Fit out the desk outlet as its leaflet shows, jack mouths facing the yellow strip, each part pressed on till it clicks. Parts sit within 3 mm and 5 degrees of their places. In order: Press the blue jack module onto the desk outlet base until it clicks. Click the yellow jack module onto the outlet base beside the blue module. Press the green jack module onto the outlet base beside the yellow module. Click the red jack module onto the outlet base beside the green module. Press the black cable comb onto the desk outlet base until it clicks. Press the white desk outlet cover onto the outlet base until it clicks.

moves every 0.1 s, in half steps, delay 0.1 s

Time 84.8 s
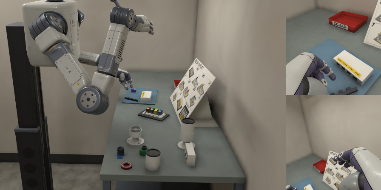C520 R493549588479563575584472547096t515488623i521606624m504606625r487607622l472604602e460599507 L480649699543587475451500413017t515476624i515430625m507457574r490460566l479461560e368596713

L503522503e500510490
Le501504496
hold
hold
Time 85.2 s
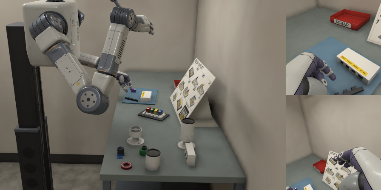C520 R494549588479563575584472547096t515488623i521606624m504606625r487607622l472604602e460599507 L480654701544587475451500413017t515476624i515430625m507457574r490460566l479461560e367596712

L505518495
L512536492500498500500
L516544491
L514540491
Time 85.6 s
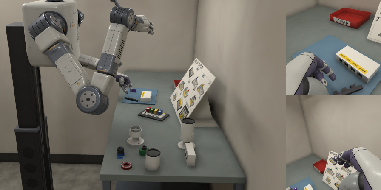C520 R493549588479563575584472547096t515488623i521606624m504606625r487607622l472604602e460599507 L481657700544587476451500413017t515476624i515430625m507457574r490460566l479461560e368599710

L512532492e514518491
L510526494t500495500i500504500
L507522497
L507520497
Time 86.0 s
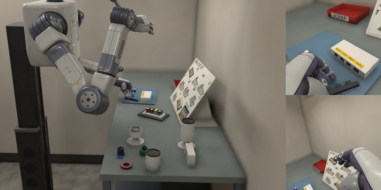C520 R494549588479563575584472547096t515488623i521606624m504606625r487607622l472604602e460599507 L483664698544587476451500413016t515475624i515431625m507457574r490460566l479461560e371603707

L505512497t500498500
Lt501495499i501505499m500500498r500500498l500500498
Lt501495499m500500497r500500497l500500497
Lt501495499i501505499m500500497
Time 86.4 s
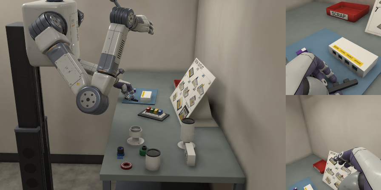C520 R493549588479563575584471547096t515488623i521606624m504606625r487607622l472604602e460599507 L484666698544587476451500413009t515470624i515435625m507457573r490460565l479461559e372605706

Lm500500497r500500497l501500497
Lt500496499m500500497r500500497
Li500502500m500500497l501499498
Lt500496499m500500497r500499498l500499498
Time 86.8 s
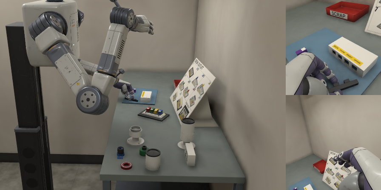C520 R493549588479563575584472547096t515488623i521606624m504606625r487607622l472604602e460599507 L484667698544587476451500413005t516468624i516439624m507457569r490460561l479461556e372605706

Lr500499498
Lt500496499i500503499m500499498l500499498
Lr500499499
L500492500
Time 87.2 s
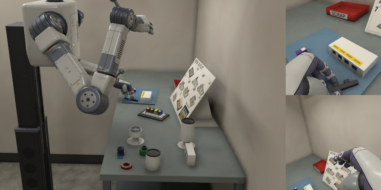C520 R493549588479563575584472547096t515488623i521606624m504606625r487607622l472604602e460599507 L484667698544587476451500413005t516468624i516439624m507456566r490459559l479459553e372605706

L501474496500502500500
L503460478500504500500t500497500i500501500
L505458452500508500500t500498500m500500501l500500501
L506466428500512500500i500501500r500500501e508508494
